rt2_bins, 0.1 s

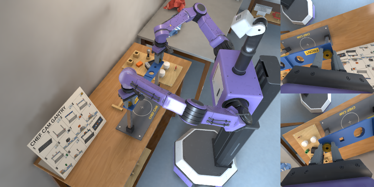R 456 -202 251, 0 0 -100, 59 81 0, 27. L 600 151 251, 0 0 -100, 77 64 0, 29. Camera 488 899 1269, 5 -63 -78, -100 -9 1

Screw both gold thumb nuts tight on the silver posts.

0 128 128 128 128 128 84 255 128 128 128 128 128 84 255
